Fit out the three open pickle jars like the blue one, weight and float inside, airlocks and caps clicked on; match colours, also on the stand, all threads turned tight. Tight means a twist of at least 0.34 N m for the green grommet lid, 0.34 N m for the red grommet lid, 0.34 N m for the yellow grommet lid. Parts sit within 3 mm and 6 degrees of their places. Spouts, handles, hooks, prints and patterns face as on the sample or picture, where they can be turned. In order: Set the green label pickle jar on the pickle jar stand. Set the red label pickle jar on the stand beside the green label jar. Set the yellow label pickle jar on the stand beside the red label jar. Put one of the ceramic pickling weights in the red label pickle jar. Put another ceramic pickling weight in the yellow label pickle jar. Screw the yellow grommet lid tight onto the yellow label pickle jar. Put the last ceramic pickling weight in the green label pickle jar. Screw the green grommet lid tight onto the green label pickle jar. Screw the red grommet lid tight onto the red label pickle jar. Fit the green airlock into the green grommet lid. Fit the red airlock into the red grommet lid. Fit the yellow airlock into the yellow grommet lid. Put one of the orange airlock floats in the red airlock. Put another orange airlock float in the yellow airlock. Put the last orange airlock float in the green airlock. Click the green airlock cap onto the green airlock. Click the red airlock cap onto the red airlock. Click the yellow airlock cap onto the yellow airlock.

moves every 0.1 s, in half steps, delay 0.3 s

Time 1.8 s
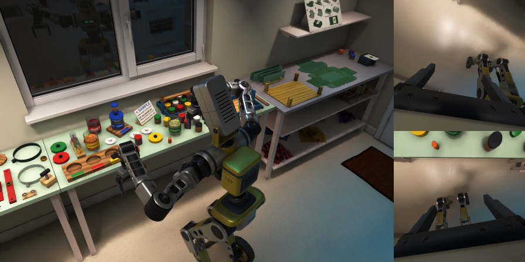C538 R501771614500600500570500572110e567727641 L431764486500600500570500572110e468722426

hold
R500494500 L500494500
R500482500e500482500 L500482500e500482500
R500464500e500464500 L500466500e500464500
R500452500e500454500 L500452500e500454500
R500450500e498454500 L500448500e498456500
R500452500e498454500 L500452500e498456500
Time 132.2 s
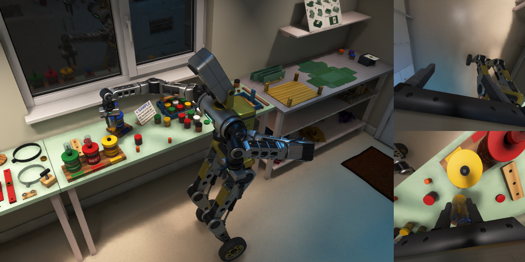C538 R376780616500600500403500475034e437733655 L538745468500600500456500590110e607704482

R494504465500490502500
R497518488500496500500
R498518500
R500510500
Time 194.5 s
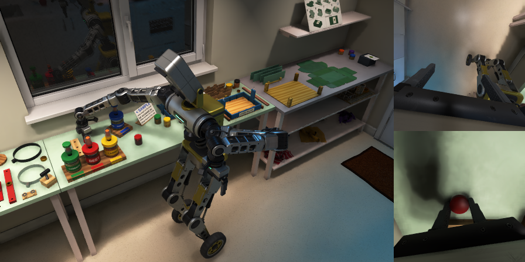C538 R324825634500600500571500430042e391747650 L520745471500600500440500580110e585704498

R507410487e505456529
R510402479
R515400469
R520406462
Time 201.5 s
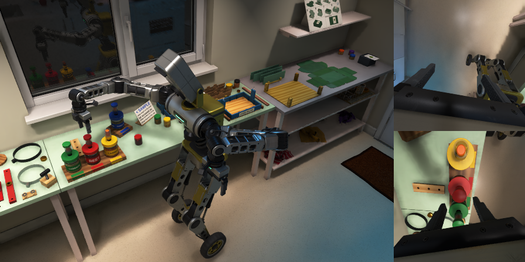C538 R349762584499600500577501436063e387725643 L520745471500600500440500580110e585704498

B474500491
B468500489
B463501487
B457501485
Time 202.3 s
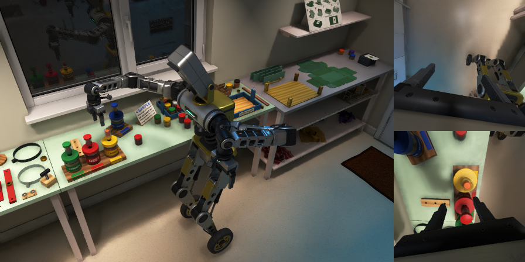C538 R365762603499600500574501432063e407725661 L531745482500600500444500583110e597704506

B435501477
B432501477
B430502476
B429502475
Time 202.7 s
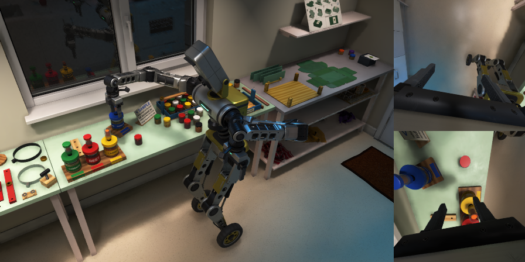C538 R387762626499600500569501428063e431725680 L544745495500600500449500586110e612704514

B428502474
B427502474
B426502474
B427501474
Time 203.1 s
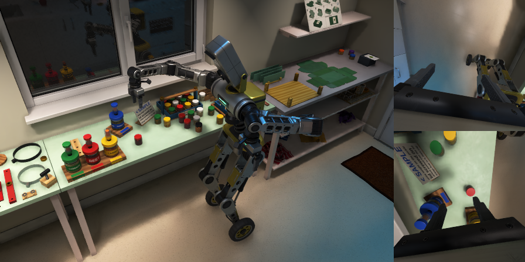C538 R414762652499600500564501423063e463725703 L562745509500600500455500589110e631704524

B428501475
B430502475
B432502476
B435501477
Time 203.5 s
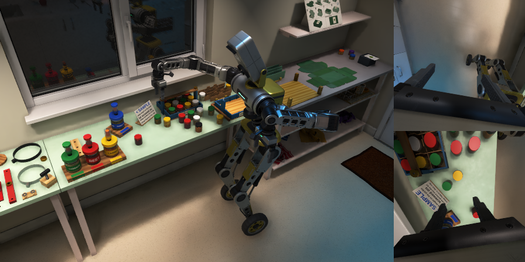C538 R446762676499600500558501418063e498725724 L582745523500600500463500593110e652704532

B438501479
B442501480
B446501481
B451501482
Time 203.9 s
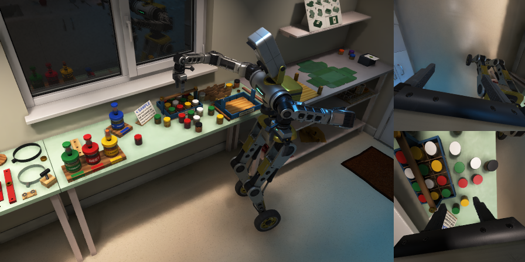C538 R477762697499600500552501414063e532725740 L601745534500600500469500595110e672704538

R498500498 B456501484
B462500487
B468500489
B474500491
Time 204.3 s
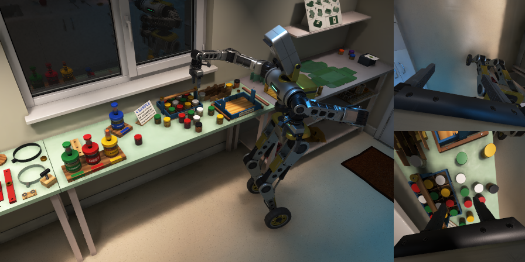C538 R503762712499600500547501412063e560725752 L617745542500600500475500597110e688704542

B480500493
B486500495
B492500497
B498500495
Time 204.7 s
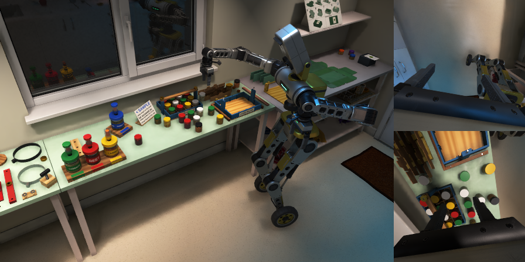C538 R519762720499600500543501410063e578725758 L627745547500600500478500598110e698704544

R500502500 B500500484
B500500468
R502500504 B500500452
R502500504 L500500502 B500500440
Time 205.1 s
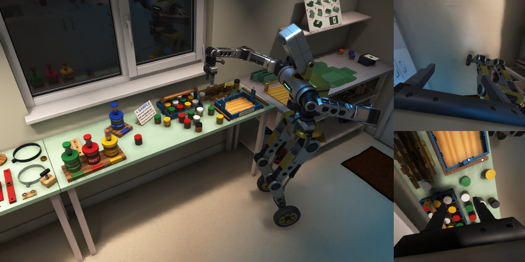C538 R523762723499600500542501409063e583725760 L630745548500600500480500598110e700704545

B500500433
B500500432
B500500435
B500500443
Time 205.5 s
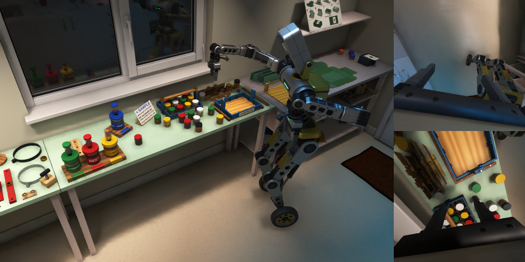C538 R533762741499600500530501405063e597725770 L615745553500600500493500600110e685704541

B500500456
B500500472
L500500498 B499500488
R498500498
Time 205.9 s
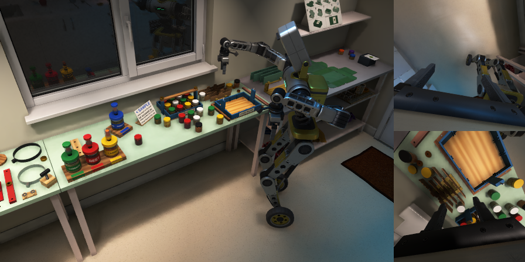C538 R551762765499600500511501401063e619726781 L595745565500600500512500599110e661704539

L502500498
hold
hold
hold
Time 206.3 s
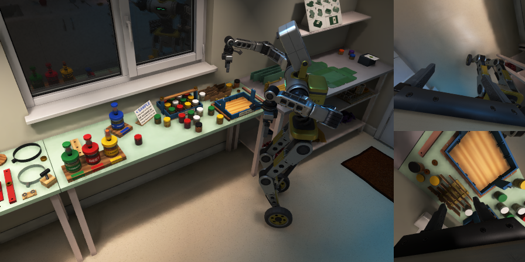C538 R557762770499600500506500400063e626726783 L591745568500600500517500599110e655704539

hold
R507506507500490500506
R516514518500478500500
R529524531500460500500
R538532542500444500500
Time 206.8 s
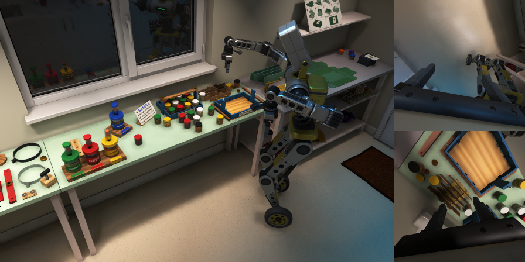C538 R556762770499600501506501400063e625726783 L591745568500600500517500599110e656704539

R545540553500432500500
R546546559500422500500
R543548563500418500500
R539548567500416500500
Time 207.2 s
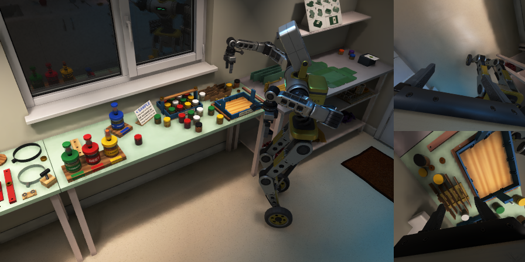C538 R562767776499600500533501406069e632728786 L591745568500600500517500599110e656704539

R533548568500416500500
R527548569500418500500
R516548572500418500500
R506548575500416500500
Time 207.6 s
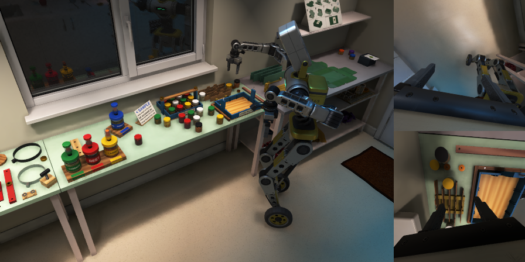C538 R571777790499600500580501440069e643731790 L591745568500600500517500599110e656704539

R494552578500416500500
R487560579502420500500
R485572569502430500500
R486582557502442500500
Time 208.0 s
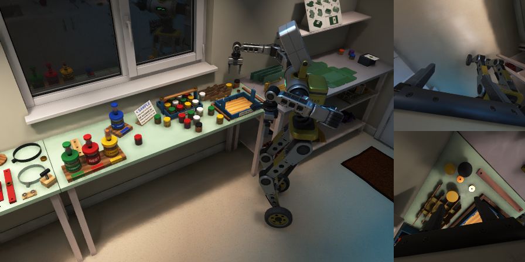C538 R575788805499600499600501497069e646733790 L591745568500600500517500599110e656704539

R490586537502460500500
R494584521502476500500
R497564508
R498542502
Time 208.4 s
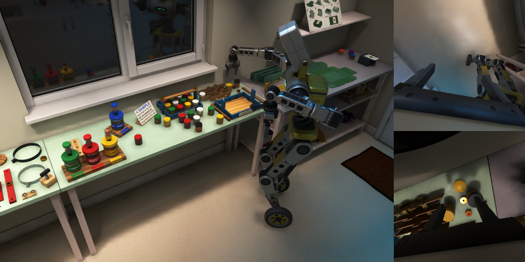C538 R572803820500600499588501547069e635738787 L591745568500600500517500599110e656704539

R498522500
R498510500
hold
hold
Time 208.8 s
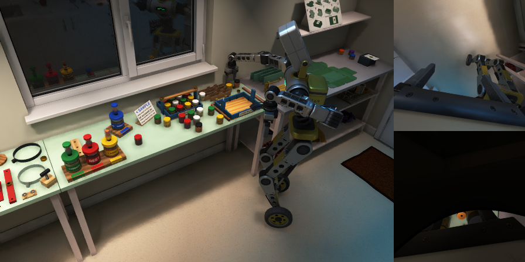C538 R572817823500600499583500556069e629745783 L591745568500600500517500599110e656704539

hold
R500506500
R500514502
R500524502
R500528500
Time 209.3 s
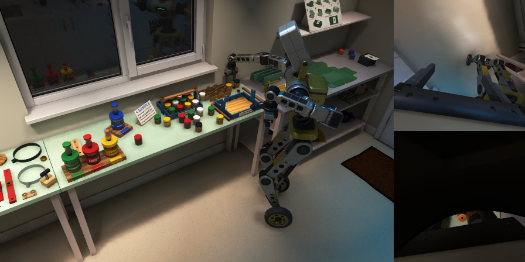C538 R571818823500600500583500556069e628745782 L591745568500600500517500599110e656704539

R500524500
R500518500
hold
R500502500
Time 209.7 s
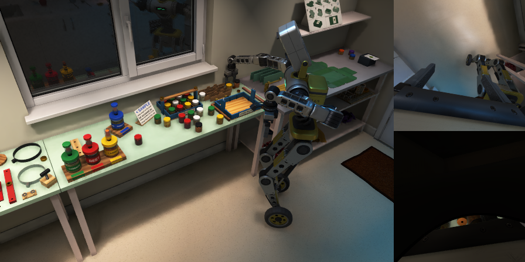C538 R572823823500600499583500556069e626747781 L591745568500600500517500599110e655704539

hold
R500500500500500500460
R500500500500500500460
R500500500500500500460
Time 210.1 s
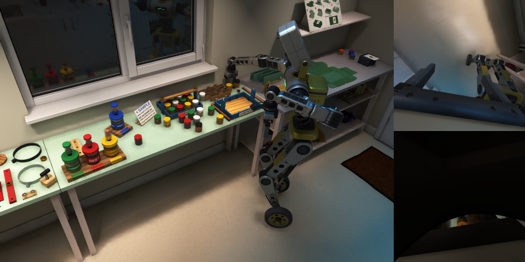C538 R572825823500600500583500556069e625749780 L591745568500600500517500599110e655704539

R500500500500500500490
R500492500500500500490
R500480500500500500490
R498456496500498500500
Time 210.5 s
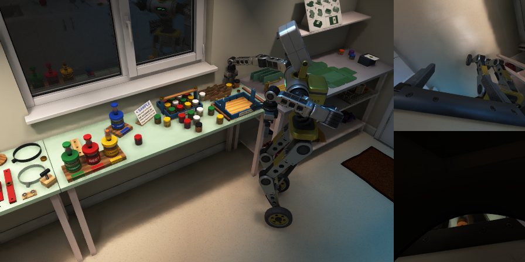C538 R572825823500600500583500556041e625749780 L591745568500600500517500599110e655704539

R499430488500494500500
R497412472498490500500e543450529
R495406455498488500500
R490406441498488500500
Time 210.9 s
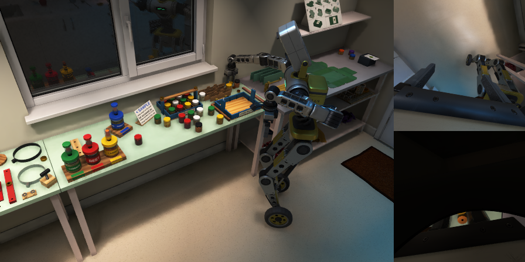C538 R571818823500600500582500557041e627746782 L591745568500600500517500599110e655704539

R489410432500488500500
R488414426500488500500
R486418422498490500500
R488424424498490500500
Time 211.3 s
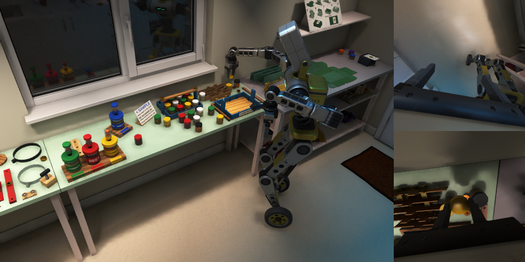C538 R570798812500600499577501564041e637736787 L591745568500600500517500599110e655704539

R489434430500490498500
R490448443500492498500
R493464457498494500500
R495480473
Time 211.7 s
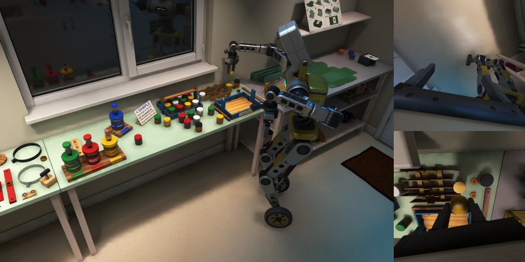C538 R567781796500600500572501570041e639731789 L591745568500600500517500599110e655704539

R497492490
hold
hold
hold
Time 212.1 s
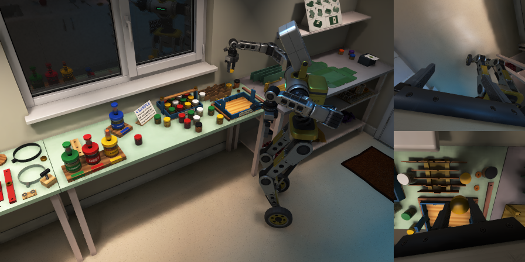C538 R566774788500600499569501572041e638730788 L591745568500600500517500599110e655704539

B500500505
B500500518
R498500498 B500500536
L502500498 B500500551
B500500559
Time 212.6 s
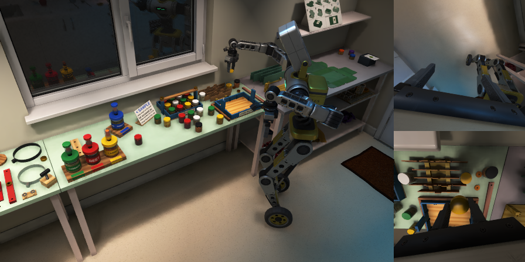C538 R565774788500600499569501572041e637729788 L591745568500600500517500599110e656704539

R500500500 B500500560
L500500500 B500500554
B500500541
B500500523
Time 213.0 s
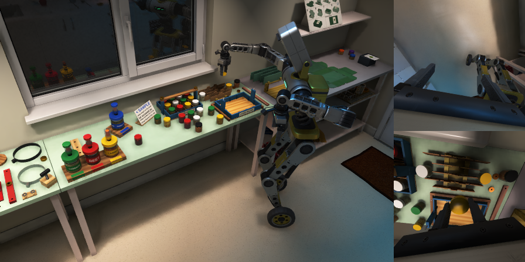C538 R549774773500600499558501581041e620730783 L605745559500600500503500600110e673704539

R502500502 B502500508
R502500504 L498500502 B507500504
B516500508
B525500515
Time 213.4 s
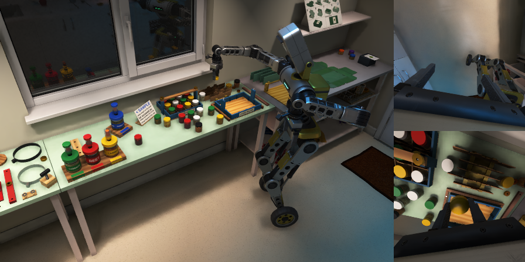C538 R535774758500600499548501588041e604730776 L618745552500600500490500600110e688704541

B533501521
R498502498 B540501526
B547501530
B553501533
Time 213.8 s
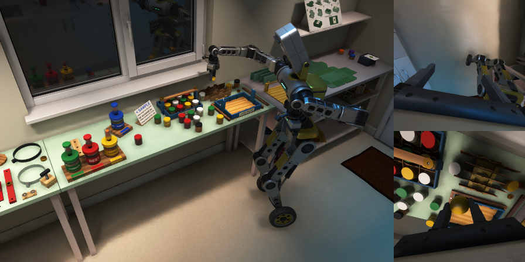C538 R527774754500600499546501589041e596730775 L615745551500600500488500599110e685704541

B559502537
R498500498 L500500498 B563503540
B567503542
B569503543
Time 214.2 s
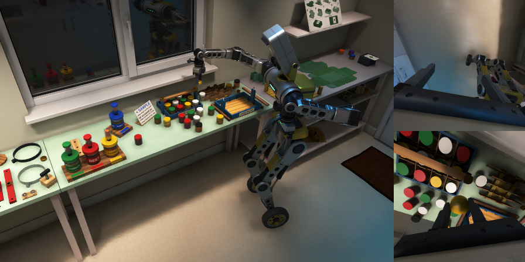C538 R500774739500600499538501593041e567730766 L605745544500600500479500598110e676704541

B570503545
B571503545
B571503545
B569503544
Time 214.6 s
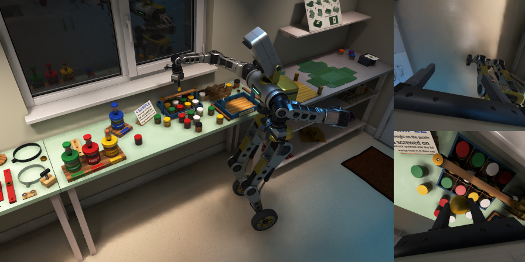C538 R463774714501600499526501597041e526730748 L592745533500600500467500595110e662704539

B567502542
B563502540
B559502537
B553502534
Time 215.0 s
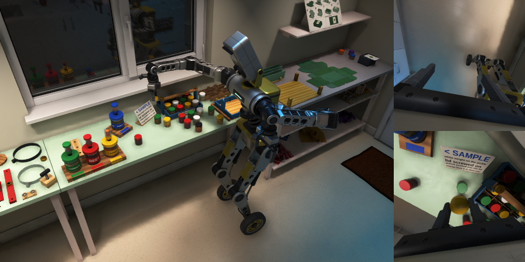C538 R428774681501600499513501599041e485730724 L579745520500600500455500589110e649704535

B547501530
B540501526
B533501521
B526501516
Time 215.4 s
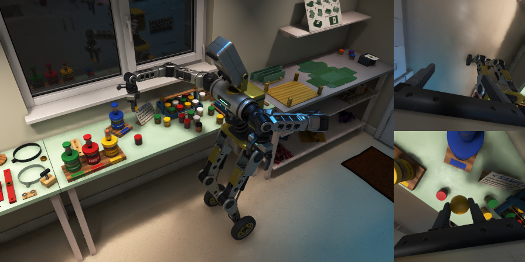C538 R401774650501600499501501600041e454730699 L570745507500600500445500584110e637704530

R502498504 L500500502 B517500511
L500500502 B509500505
hold
hold
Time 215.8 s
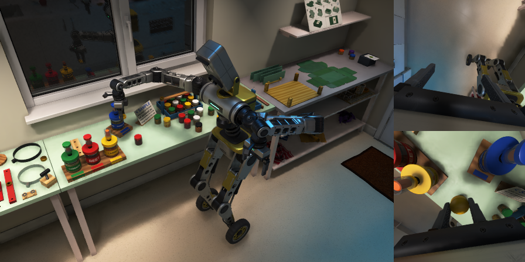C538 R388774631501600499495501600041e437730683 L566745499500600500440500580110e631704527

hold
hold
R498500498
R495496489500504500500
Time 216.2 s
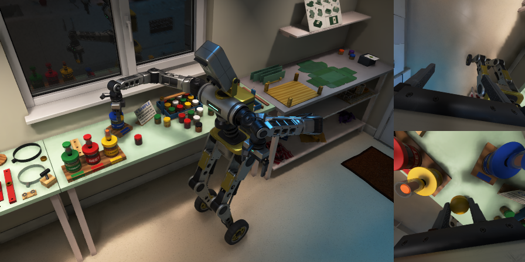C538 R386774629501600499494501600041e434729681 L565745498500600500439500579110e630704526

R490492477502508500500
R478486457502514500500
R470480438502518500500
R462474421500524502500
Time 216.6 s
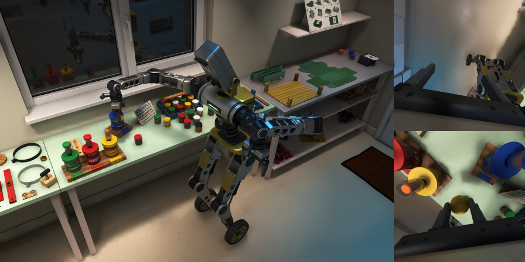C538 R385774628501600499495501600041e434729680 L565745498500600500439500579110e630704526

R459474415500528502500
R459480417500526502500
R464490428500522502500
R479506455500514502500
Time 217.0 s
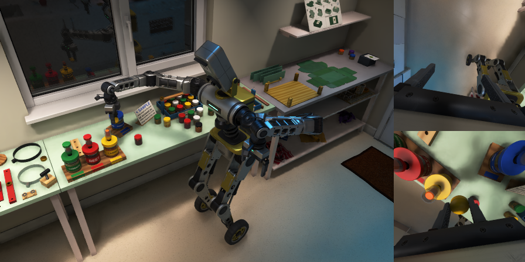C538 R379770616501600500508500600041e429728666 L565745498500600500439500579110e630704526

R492520483500506502500
R496520498
R498510500
hold
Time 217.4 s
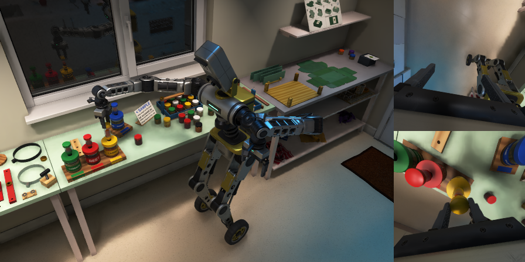C538 R373768601500600500524500597041e428725646 L565745498500600500439500579110e630704526

hold
hold
R502510500
R502518500
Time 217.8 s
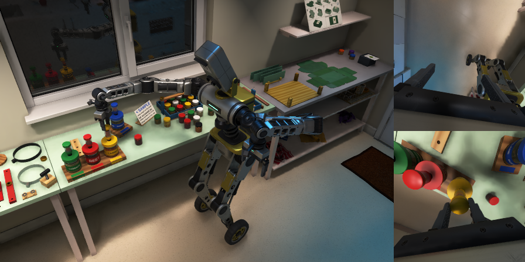C538 R372770601500600500524500597041e428726646 L565745498500600500439500579110e630704526

R502520502
R500516502
R500510500
hold
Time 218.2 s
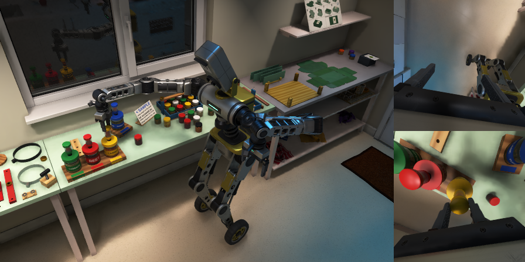C538 R373773601500600500524500597041e428727646 L565745498500600500439500579110e630704526

hold
R498504500
R498500502
R498504502
R498508502
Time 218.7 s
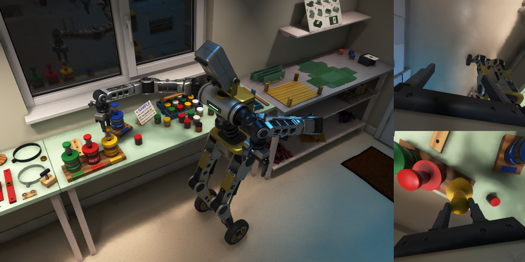C538 R373773601499600500525500597041e428728647 L565745498500600500439500579110e630704526

R500506500
R500502500
hold
hold
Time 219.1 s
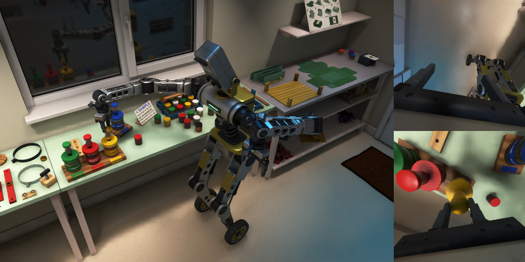C538 R372774601500600500524500597041e428728646 L565745498500600500439500579110e630704526

R500508500
R500516500
R500522500
R500530500
R498538500
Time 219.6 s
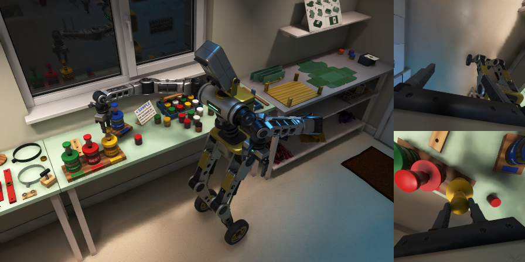C538 R372775601500600500524500597041e428728646 L565745498500600500439500579110e630704526

R498544502
R498546502
hold
R500534502
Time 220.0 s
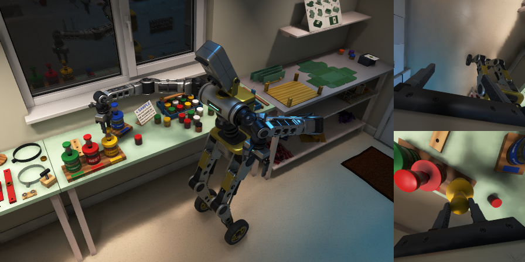C538 R372775601499600499525501597041e428729647 L566745498500600500439500579110e630704526

R498522500
R498510502
R498498500
R498496500
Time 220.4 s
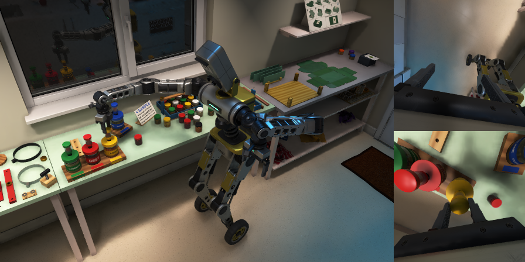C538 R372776601499600499525501597041e428729646 L566745498500600500439500579110e630704526

R500496500
hold
hold
R500496500500500500522
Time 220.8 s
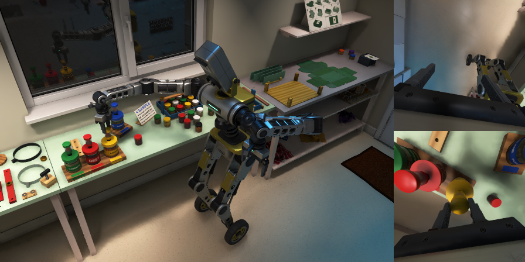C538 R372776601500600500524500597041e428729646 L565745498500600500439500579110e630704526

hold
hold
hold
R500500500
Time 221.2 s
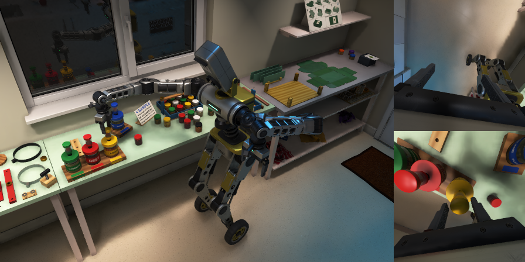C538 R372775601500600499524501597063e428728647 L565745498500600500439500579110e630704526

R500490500
R502478502
R512466503500494500500
R525458507500488500500
